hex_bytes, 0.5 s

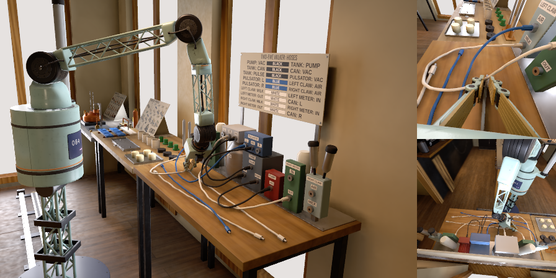R -94 604 1821, -25 71 66, 93 0 36, 17. Base. Camera 639, 1 24 97, 100 -2 0

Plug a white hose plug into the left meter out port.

6B883E67C800800800D92800800800
